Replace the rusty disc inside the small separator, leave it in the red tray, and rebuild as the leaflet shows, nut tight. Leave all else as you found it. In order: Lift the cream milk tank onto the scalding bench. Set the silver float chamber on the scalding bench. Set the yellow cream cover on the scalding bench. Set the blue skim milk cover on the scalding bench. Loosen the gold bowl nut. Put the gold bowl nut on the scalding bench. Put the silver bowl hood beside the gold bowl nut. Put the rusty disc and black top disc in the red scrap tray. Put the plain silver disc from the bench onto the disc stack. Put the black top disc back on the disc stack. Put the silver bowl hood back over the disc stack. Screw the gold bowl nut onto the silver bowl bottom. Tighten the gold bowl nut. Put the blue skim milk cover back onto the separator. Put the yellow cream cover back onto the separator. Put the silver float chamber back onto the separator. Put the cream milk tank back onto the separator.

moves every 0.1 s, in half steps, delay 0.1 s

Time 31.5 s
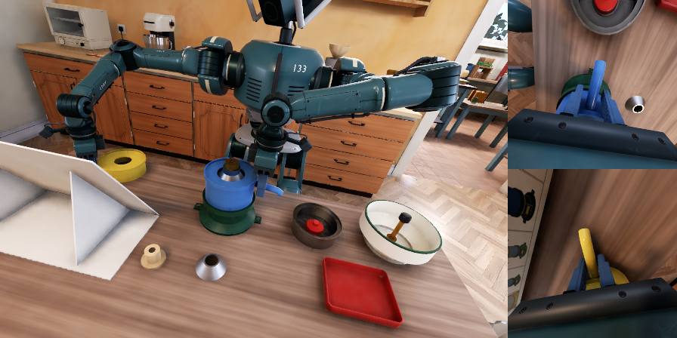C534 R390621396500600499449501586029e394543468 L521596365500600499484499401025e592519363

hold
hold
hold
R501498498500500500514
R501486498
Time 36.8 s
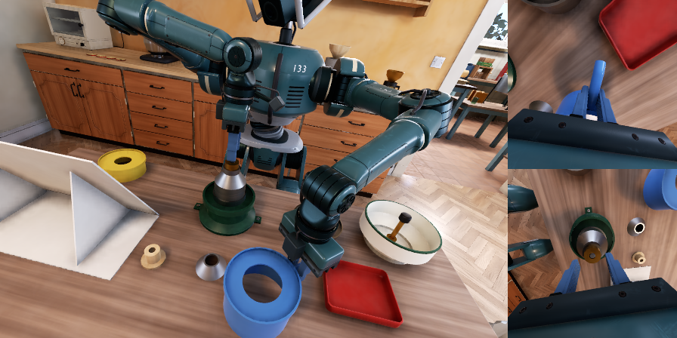C534 R500572369500600500493500400048e432507398 L539608315500600500551500414016e595533361

R500500500500500500500
R500502500 L500500500
R499518502501500498500 L498508499497500501500
R499536502502500497500 L498518499
R498538499 L499522502
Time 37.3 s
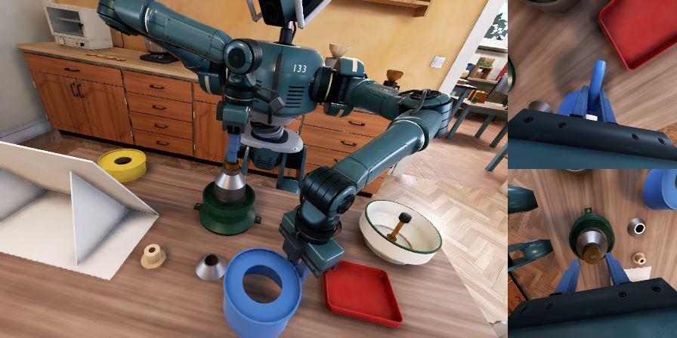C534 R500575369501600501493501400048e431509397 L539610315500600499551499414016e594533361

R500530500500500500460 L500518500
R500518500500500500460 L500510500
R499506502500500500460 L500506500500500500518
R499500502500500500461
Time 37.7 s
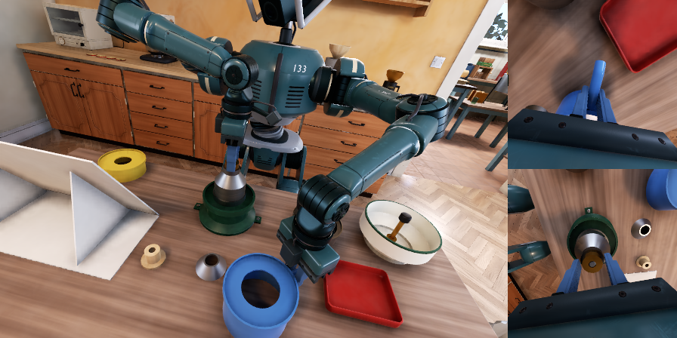C534 R500581369501600501493501400036e431511396 L539613315500600499551499414016e594535361

hold
hold
R500500500 L499496502500502500540
R500506500 L503482507500506500540
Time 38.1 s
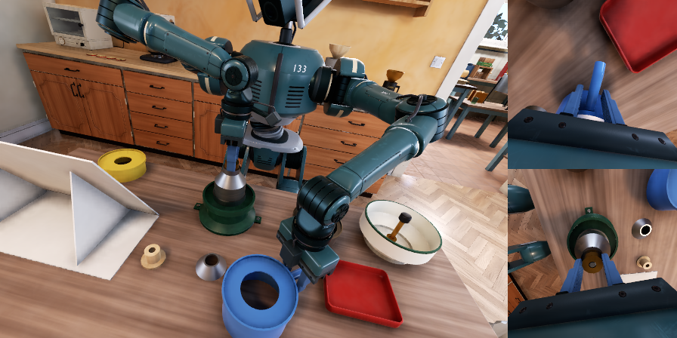C534 R500581369501600501493501400035e431511396 L539613315500600499551499414039e594535361

R500512500500492500500 L509462516500512500539
R500514500500454500500 L516448526500522500500
R500514500500412500500 L522442535500530500500
R499510502500390500500 L523448540500536500500
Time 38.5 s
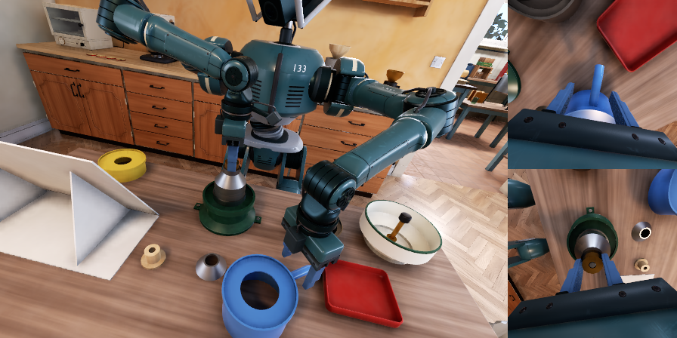C534 R500581369501600501515501401034e431513396 L542605320500600499540499408075e601529363

R498510499500386500500 L524460543501536498500
R498510499500386500500e495518497 L524468543501536498500
R500510500500386500500 L524470543501536498500e540474520
R501508498500386500500 L525472541503536499500
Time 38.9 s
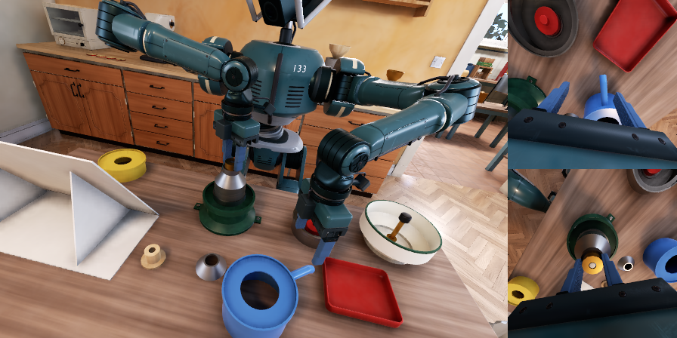C534 R500581369501600501583500444034e430516395 L547596329500600498514498401082e610523367

R501508498500386500500 L525472541503536499500
R501508498500386500500 L524470543502536501500
R501506498500386500500 L525470541500536500500
R502506497500384500500 L525470541501536498500
